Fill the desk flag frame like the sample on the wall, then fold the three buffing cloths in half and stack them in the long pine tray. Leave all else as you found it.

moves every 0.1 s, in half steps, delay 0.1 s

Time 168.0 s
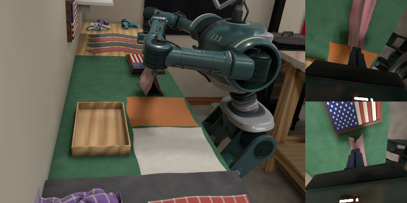C526 R504609598500600500599500517003e540572661 L512609552500600500599500517003e510565478

R487462463499500502500 L486460464500500504500e506454464
R482470454500500504500 L482470454499500506500e508462454
R477478443499500506500e436490462 L479478443499500506500
R474484435499500506500e440476460 L476484436500500504500e505496466
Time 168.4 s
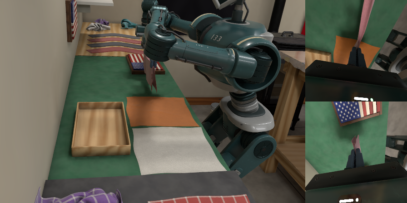C526 R501600591498600500599502517003e529573655 L510600545497600500598503517003e511556471

R474488432498500508500e446468458 L475488433499500506500e510498437
R475490431498500508500e449464456 L475490431499500506500
R475490431498500508500e453460453 L476490429499500506500e519490433
R475488431499500506500e453464449 L475488431497500505500e525476436
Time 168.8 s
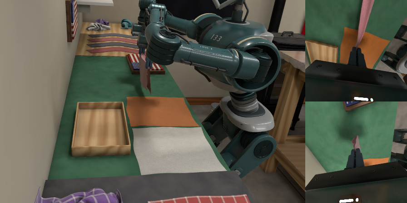C526 R496597577494600499598506517003e516566646 L504597531493600499598507517003e513555458

R474488432499500506500e455476445 L474488432497500505500e527474439
R474488432498500508500e460474445 L474488432499500506500
R473490430498500508500e465466444 L475490431499500506500
R473488430498500508500e468470443 L475490431498500508500
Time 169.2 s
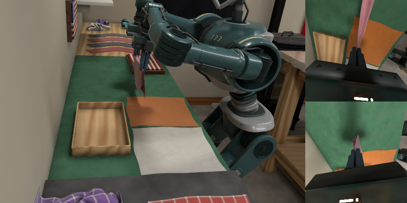C526 R490595562489599498598511517003e507560635 L499595517489599498598512517003e519552445

R474490432499500506500 L475490431498498508500
R474492432499500506500 L472490432499498506500
R472494432498500508500 L472494432499500506500
R472496432497500510500 L472496432498500508500
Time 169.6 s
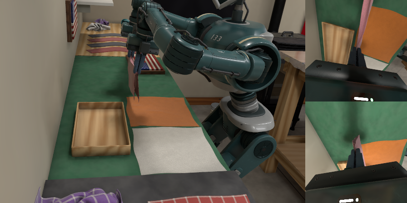C526 R485593548485599498597515517003e500555622 L493592502484599497597516517003e525553433

R471498433498500508500 L471498433498500508500
R471498433498500508500 L469498432498500508500
R469500432497500510500 L469500432498500508500
R469500432499500511500 L469500432499500511500
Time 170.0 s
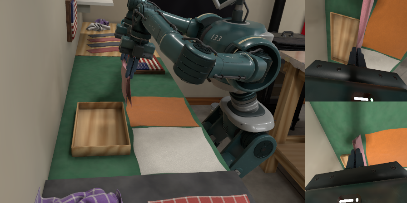C526 R478592533479598497596521516003e495553608 L487592488479598496596522517003e532555424

R469502432500500509500 L469500432499500511500
R469502432498500508500 L469500432498500508500
R469500432497500510500 L469500432498500508500e534504471
R468500434497500510500 L469500432497500510500
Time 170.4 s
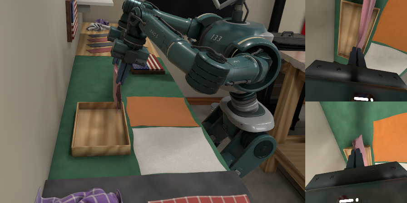C526 R472593519473596496595527516003e493552595 L481592473472596495595528516003e539558417

R471500433497500510500 L469500432497500510500
R469502432498500508500 L469502432498500508500
R467504436500500509500 L467502436500500509500
R464506441499500511500 L464506438500500509500
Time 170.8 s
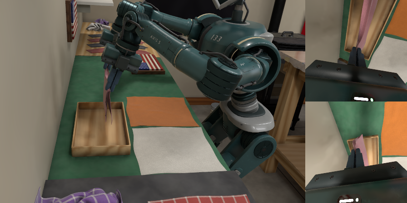C526 R465593505467594495593533515003e494552581 L474592459467594494593534516003e545559412

R461512451497500510500 L460512448498498508500
R459516459498500508500 L459516459498498508500
R462518470499500506500 L464516471498500508500
R469514478499500506500 L470512476499500506500
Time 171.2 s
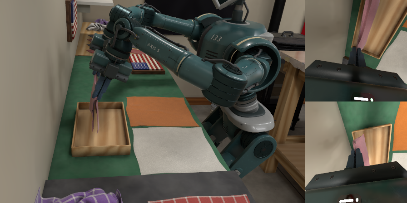C526 R457595493461592494591539515003e496553569 L466595448462592493591539516003e547562410

R478510486 L479508484500500504500
R486506492 L487504490
L495502497499500502500
hold
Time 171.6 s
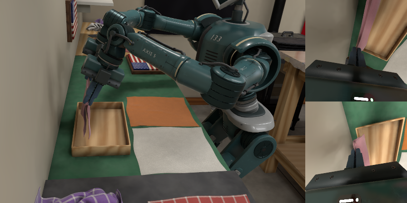C526 R452597490459591493590541515003e497555565 L461597444459591493589542516003e547563410

R500500500499500502500
hold
hold
hold
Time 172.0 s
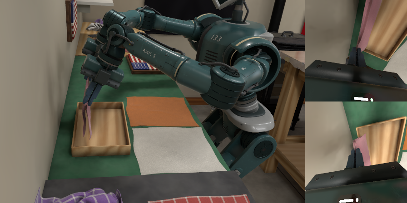C526 R452597490458591493589542515003e497555565 L461597444458591493589542516003e547563410

hold
hold
hold
hold
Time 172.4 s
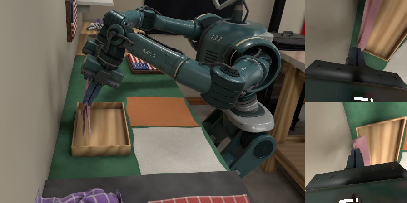C526 R452597490458591493589542515003e497555565 L461597444458591493589542516003e547563410

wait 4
R498502499 L498502499
R496506500 L496506500
R494510499 L489510499
R489514499 L485514498
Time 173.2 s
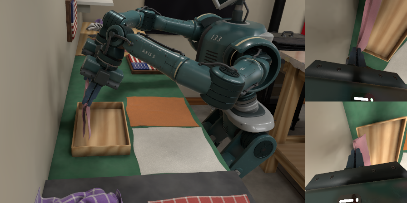C526 R451598490458591493589542515003e497555565 L460598444458591493589542516003e546564410

R485518498 L485520498
R485522498 L485522498499502502500
R489524499 L488524498
R496524500499500502500 L493524501
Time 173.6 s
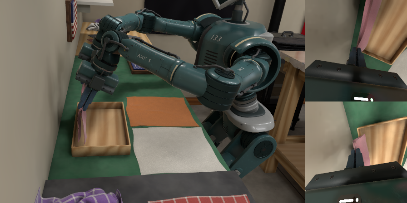C526 R449602489458591493589542515003e496557564 L457602443458590493589543515003e545565411

R503524499500500504500 L501526503501500503500
R506524501 L508524502500500504500
R512522502500500504500 L513522501500500504500
R517518503 L518520501500500504500
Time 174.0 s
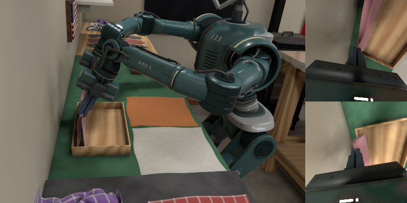C526 R449607489457590493589544515003e496560564 L457607444456590493588544515003e546567411

R521516503500500504500 L521516503
R522516506500500504500 L523516504500500504500
R523516504500500504500 L522516506500500504500
R521516503500500504500 L523518504500500504500
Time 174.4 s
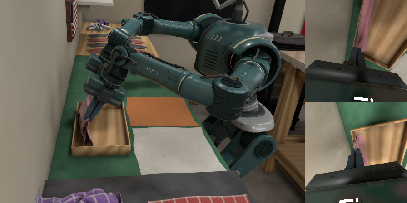C526 R454611490454588492587547515003e495561567 L462611444453588493587547515003e550569408

R520518502499500506500 L521518503500500504500
R519518504499500506500 L521518503499500506500
R520518505500500504500 L520518505
R520518505500500504500 L521518503498500503500
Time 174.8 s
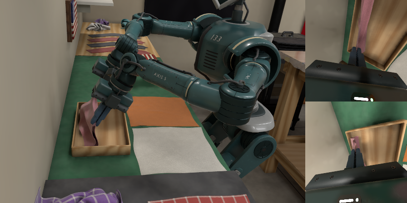C526 R458615491451587492585550515003e494562569 L467614445450586492585550514003e554571406

R519518504499500506500 L520520505499500506500
R520520502499500506500 L521520503499500506500
R521520503500500504500 L520520502500500504500
R520520505500500504500 L519520504500500504500
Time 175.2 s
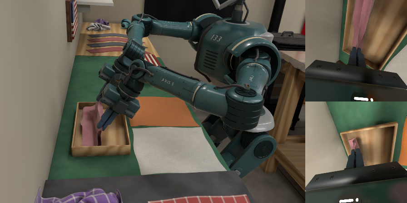C526 R463619491448585491583553515003e494563571 L471618446447584491583554514003e558573404

R519520504499500506500 L520520505499500506500
R519520504499500506500 L520520505499500506500
R520518502499500506500 L520520502499500506500
R519520504499500506500 L519520504499500506500
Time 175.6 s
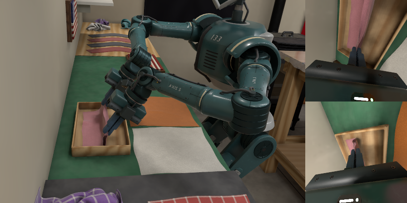C526 R467623492444583490581556514003e493565571 L475623447444582491581557514003e562575403

R519522504500500504500 L519522504
R517520503500502504500 L519522504500500504500
R515518502 L517520503
R515516502501500503500 L515516502
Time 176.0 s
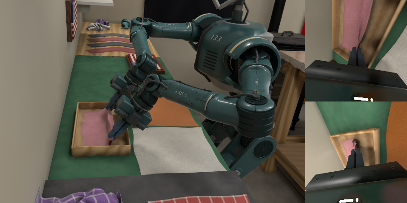C526 R471627493442581490579559513003e493567571 L479627447441580490579560513003e566576402

R511512501 L509512500
R506508501499500502500 L506508501
L502504501499500502500
hold
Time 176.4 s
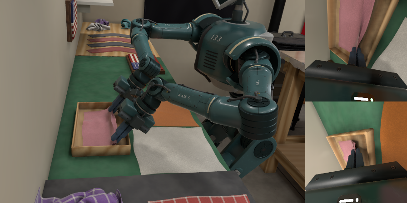C526 R473630493441580490579560513003e493568571 L481629448441580490579560514003e568577401

L500500500
hold
R498500499500500500515 L498498499500500500515
R494496499 L494496499
R492494498 L489492499
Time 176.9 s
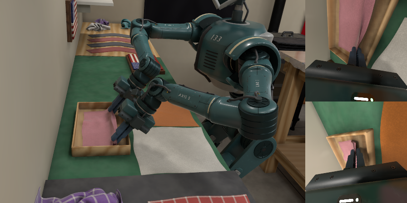C526 R473630493441580490579560513010e493568571 L481629448440580490579560513008e568577401

R493494501
R497496501 L498496499
R503494499 L503496499
R507492499 L506492501
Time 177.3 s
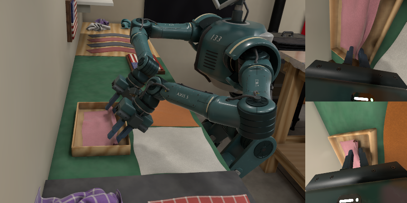C526 R472629493441580490579560513018e493568571 L480628447440580490579560513018e567577402

R511484501 L510484503
R512478502 L514478503
R517470503 L517470503
R519466504 L520466502
